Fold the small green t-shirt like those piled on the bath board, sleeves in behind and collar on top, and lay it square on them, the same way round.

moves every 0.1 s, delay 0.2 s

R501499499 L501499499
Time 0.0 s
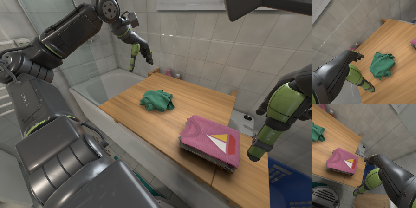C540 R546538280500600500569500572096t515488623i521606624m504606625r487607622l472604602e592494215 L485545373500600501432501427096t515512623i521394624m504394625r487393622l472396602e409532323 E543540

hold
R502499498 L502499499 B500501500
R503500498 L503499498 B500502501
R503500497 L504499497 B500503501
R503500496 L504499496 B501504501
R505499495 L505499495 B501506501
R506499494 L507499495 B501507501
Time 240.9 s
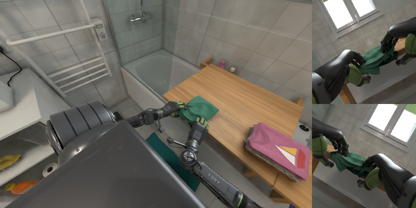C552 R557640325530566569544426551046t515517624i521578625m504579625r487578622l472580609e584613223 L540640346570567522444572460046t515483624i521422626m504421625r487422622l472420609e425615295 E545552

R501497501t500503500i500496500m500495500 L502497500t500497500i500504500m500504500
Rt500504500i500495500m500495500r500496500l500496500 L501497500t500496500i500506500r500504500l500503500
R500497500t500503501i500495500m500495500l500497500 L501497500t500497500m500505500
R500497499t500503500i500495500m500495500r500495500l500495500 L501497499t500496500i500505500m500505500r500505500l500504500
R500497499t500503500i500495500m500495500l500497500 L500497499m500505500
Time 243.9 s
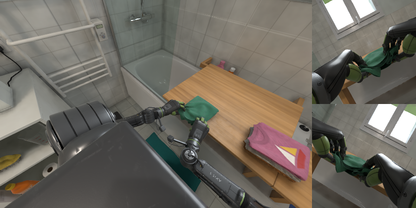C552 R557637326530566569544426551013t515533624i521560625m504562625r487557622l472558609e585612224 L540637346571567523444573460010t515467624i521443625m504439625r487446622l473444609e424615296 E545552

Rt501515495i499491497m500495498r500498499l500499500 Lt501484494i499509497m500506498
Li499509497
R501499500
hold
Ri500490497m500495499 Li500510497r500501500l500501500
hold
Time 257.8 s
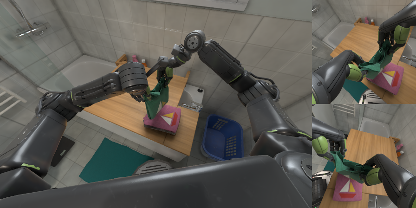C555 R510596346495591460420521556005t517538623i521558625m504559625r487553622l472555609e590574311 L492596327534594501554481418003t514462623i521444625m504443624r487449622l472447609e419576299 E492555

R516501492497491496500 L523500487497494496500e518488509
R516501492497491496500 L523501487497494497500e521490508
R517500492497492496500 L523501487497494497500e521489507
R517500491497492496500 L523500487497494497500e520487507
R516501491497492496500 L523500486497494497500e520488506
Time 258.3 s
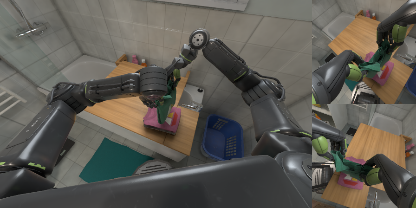C555 R521597342510588454413530540005t517538623i521558625m504558625r487553622l472555609e592572310 L507597320541591501562473427003t514462623i521444625m504443624r487449622l472447609e432569305 E492555

R515501490496491496500 L523501486497494496500e520488505
R515500490497491497500 L523501486497494496500e520487504
R515501490497492497500 L522501486497494497500e522488503
R514501491497493496500 L520500487497494497500e521487502
R512502491497493497500 L518501489498495497500e516486502
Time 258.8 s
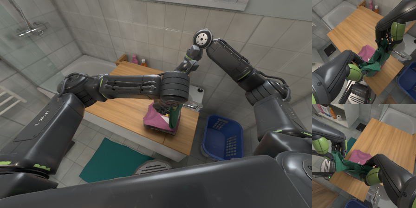C555 R530598338522585452411537524005t517538623i521558625m504558625r487553622l472555609e595571309 L520598314546589501568465436003t514462623i521444625m504443624r487449622l472447609e443562307 E492555

R508500493498495498500e504495499 L513500491498497498500e512489501
R505499495499497498500m500496499e504493500 L508500493499498499500e508493500
R502498497499498499500e502495501 L503499496e504496499
L501499498e502500500
hold
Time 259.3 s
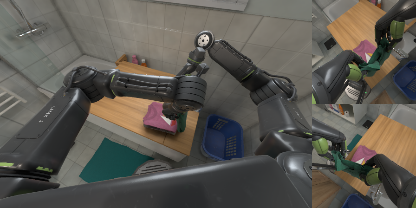C555 R535598335529582451410542516005t517538623i521558625m504558625r487553622l472555609e596569308 L527598310548587501571461441003t514462623i521444625m504443624r487449622l472447609e449557308 E492555

L499499499
hold
hold
L498499498
R498499498 L497499498
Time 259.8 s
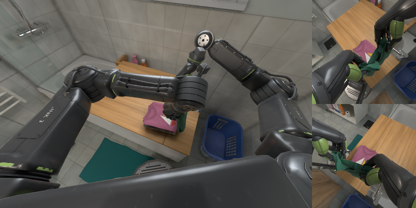C555 R535598335530582451410542515005t517538623i521558625m504558625r487553622l472555609e597569308 L527598310549587501571461441003t514462623i521444625m504443624r487449622l472447609e450557308 E492555

hold
hold
hold
R499498499
hold
hold
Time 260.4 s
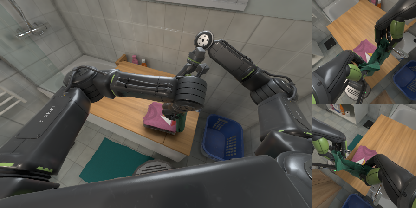C555 R535598335530582451410542515005t517538623i521558625m504558625r487553622l472555609e597569308 L526598310549587501571461441003t514462623i521444625m504443624r487449622l472447609e449557308 E492555

hold
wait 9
R499501500 L499500499e500497500
R500503500 L499503500e497493501
R500505501 L500505501e498492501
R500507502 L499507502e497494501
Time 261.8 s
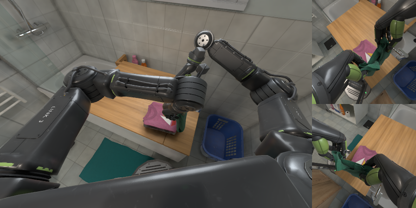C555 R535599335530582451410542515005t517538623i521558625m504558625r487553622l472555609e596569308 L526599310548587501571461441003t514462623i521444625m504443624r487449622l472447609e449557308 E492555

R499508503 L499508503
R499509503 L498509503
R498508504 L498509503
R497508503 L497508503
R496507503501500499500 L496507502
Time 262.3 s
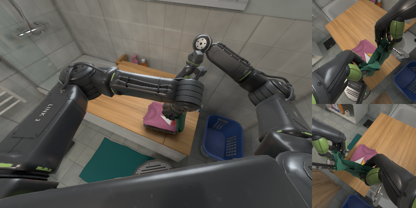C555 R535602337529582451410542515005t517538623i521558625m504558625r487553622l472555609e596570308 L526602312549587501571461441003t514462623i521444625m504443624r487449622l472447609e448555308 E492555

R496505502 L495506502500499499500
R494504501 L494505501499499499500
R493504501500500499500 L493504501499499498500
R491504502500500498500 L492504501499498498500
R490503502500500497500 L490503502499498498500
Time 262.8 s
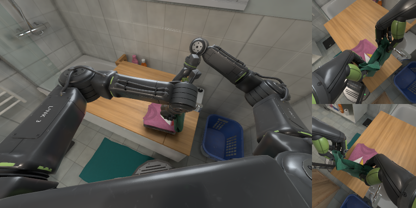C555 R533606339530582451411542516005t517538623i521558625m504558625r487553622l472555609e594572309 L525607314549587501571460442003t514462623i521444625m504443624r487449622l472447609e446557308 E492555

R489502502 L489502502500498498500
R489502503500500498500 L488502502500498498500
R488502503500500498500 L488503502499498498500
R488502502500500498500 L488503502e487509497
R488502502501500498500 L488502502499499498500
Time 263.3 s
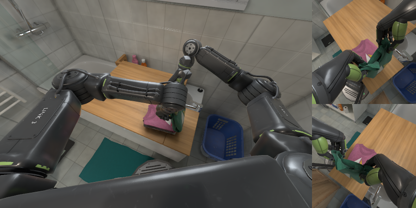C555 R528609340533581451412545515005t517538623i521558625m504558625r487553622l472555609e588573312 L520609315552585502572457445003t514462623i521444625m504443624r487449622l472447609e439560307 E492555

R489502503 L489503502500498498500
R489503502500500498500 L489503502500498498500
R490503502 L490504502499498498500
R490504502500500498500 L490504502499498498500
R491505502500500498500 L491504502499498498500
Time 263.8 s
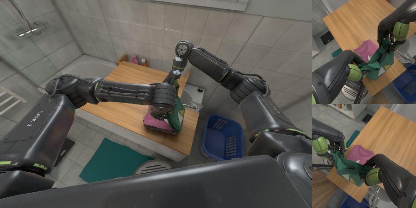C555 R522611342536579451414549516005t517538623i521558625m504558625r487553622l472555609e581573315 L514611317555583502572454448003t514462623i521444625m504443624r487449622l472447609e431564306 E492555

R491505502 L491505502499497498500
R491505502500500499500 L491505501499497498500
R491505502499500498500 L490506501500498498500
R492505501 L491506501500498498500
R492506501500500498500 L491506502499497498500
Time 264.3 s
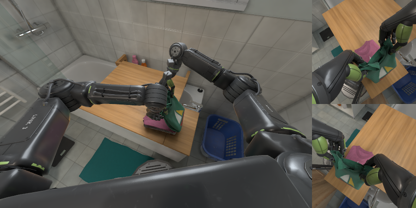C555 R518614344538578450415551515005t517538623i521558625m504558625r487553622l472555609e577574316 L510614319558581503572450452003t514462623i521444625m504443624r487449622l472447609e426567304 E492555

R492507502500500498500 L492506501499497498500
R492505502 L492506501499498498500
R493504501500500499500 L494505501
R495503500 L495503501500499499500
R497502500500500499500 L496502500500498499500
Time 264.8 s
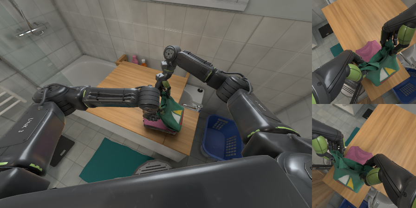C555 R514618346540576449417554515005t517538623i521558625m504558625r487553622l472555609e571574318 L506618320561579505572447456003t514462623i521444625m504443624r487449622l472447609e420570301 E492555

R499501500
hold
hold
hold
hold
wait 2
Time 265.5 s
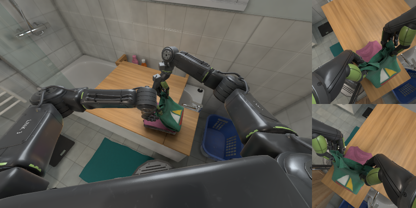C555 R513619346541576449417555515005t517538623i521558625m504558625r487553622l472555609e569575318 L504619321562578506573446457003t513462623i521444625m504443624r487449622l472447609e419571301 E492555

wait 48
R498500499 L499500499
R497501499500500499500 L497502499500500499500
R495503500500500498500 L495504500499499499500
R493504501500500498500 L493505501499499498500
R492505501500500498500 L492505501499499498500
R492506501500500498500t500514495 L492506501499498498500
R492507501500500498500 L492507501499498498500e490502495
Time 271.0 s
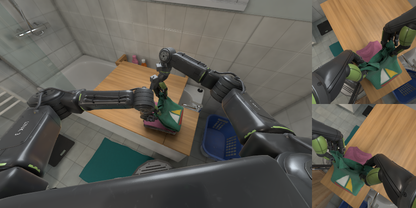C555 R510622347543574449419557515005t517538623i521558625m504558625r487553622l472555609e565575319 L502622322563577506572444459003t513462623i521444625m504443624r487449622l472447609e416572299 E492555

R493508501500500497500 L492508501499498497500e489503494
R493508501i500490497 L492507501499498497500e490504494
R493507501500500498500 L493508500499498498500e491505494
R493507501500500498500 L493508501499498498500
R494508501500500497500t500515495r500499500l500499500 L493508501499498498500
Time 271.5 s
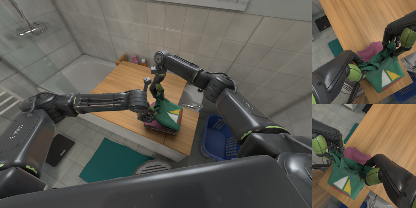C555 R507625348546573449421560515005t517537624i521558625m504558625r487553622l472555609e560575319 L498625323566574506571440462003t513462623i521444625m504443624r487449622l472447609e412574297 E492555

R494508500 L493508501499499498500
R494508500500500498500i499490496m500496498 L494508501499499498500
R495508501500500497500 L495508500499499497500
R494509501 L494509500499499497500
R494509501500499498500t500516494m500496499 L494509501499499497500
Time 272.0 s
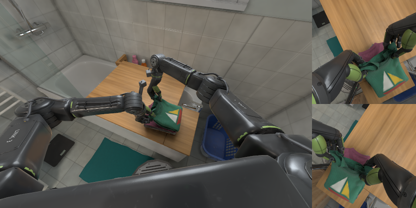C555 R503631349549570448424564514005t517537624i521557625m504558625r487552622l472554609e551576319 L495631324570572507569436466003t513462623i521444625m504443624r487449622l472447609e407577292 E492555

R495509500500499497500 L495509501499498498500
R495508500500500497500 L495509500499498498500
R496509501500500498500 L495509500499499497500
R497508500500500498500 L496509500
R497507499500500498500 L497507500499499498500
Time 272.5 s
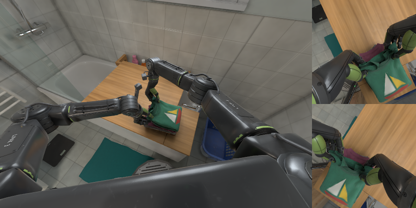C555 R500636350553567448427567514005t517537624i521557625m504557625r487552622l472554609e543576318 L492636324573568507566432469003t513462623i521444625m504443624r487449622l472447609e404580289 E492555

R498505499 L498505500
R499503499500500499500 L499503500
R500501499 L500501499500500499500
hold
L500499499500500500500
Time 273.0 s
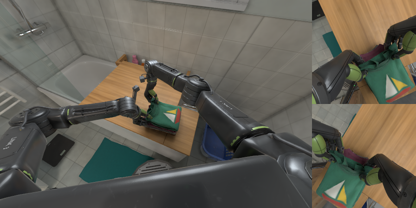C555 R499639350554566448429569513005t517537624i521557625m504557625r487552622l472554609e537576317 L491639325574566507565430470003t513462623i521444625m504443624r487449622l472447609e402582287 E492555

hold
L501499499
hold
R502498498 L502499499
R503498498 L503499499
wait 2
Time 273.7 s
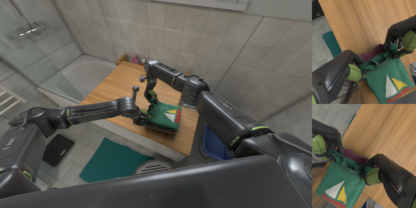C555 R499639350554566448429569513005t517537624i521557625m504557625r487552622l472554609e538576317 L491639325575566507565430470003t513462623i521444625m504443624r487449622l472447609e403582287 E492555

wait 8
R501499499 L500500499
R501500499 L500500499499500499500
R500500498500500501500 L499500499499500498500
R500500498 L499500500499500497500e495498498
R500500499e496496500 L499501500499500496500
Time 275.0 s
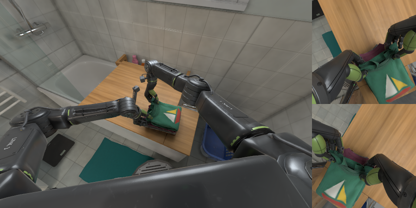C555 R499639350554566448429569513005t517537624i521557625m504557625r487552622l472554609e538576317 L491640325575566506564429471003t513462623i521444625m504443624r487449622l472447609e402582287 E492555

R500501499 L498502500499500496500
R499500499501499501500 L498502499498501496500
R499501498 L498501499498501496500
R500501498 L499501499498500496500
R500501498500500501500 L499502499498500496500
